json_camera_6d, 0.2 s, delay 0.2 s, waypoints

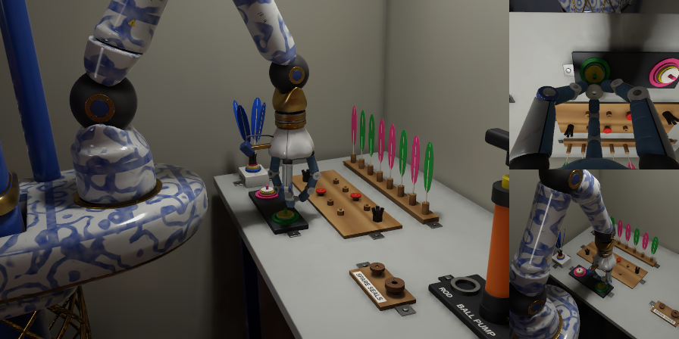R 77 55 1039, 5 94 34, 25 -35 90, 24, tips 0 -20 146, 18 10 146, -17 10 146. Base. Camera 475, -6 -94 -35
{"arm": {"position": [0.077, 0.055, 1.039], "rotation": [-0.966, -0.040, 0.254, 0.252, -0.346, 0.904], "gripper": 0.024, "thumb": [0.000, -0.020, 0.146], "index": [0.018, 0.010, 0.146], "middle": [-0.017, 0.010, 0.146]}, "base": [0.000, 0.000, 0.000]}

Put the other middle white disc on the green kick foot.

{"arm": {"position": [0.067, 0.060, 1.041], "rotation": [-0.967, -0.025, 0.254, 0.247, -0.344, 0.906], "gripper": 0.010, "thumb": [0.000, -0.018, 0.145], "index": [0.015, 0.008, 0.145], "middle": [-0.015, 0.009, 0.145]}, "base": [-0.001, 0.000, 0.000]}
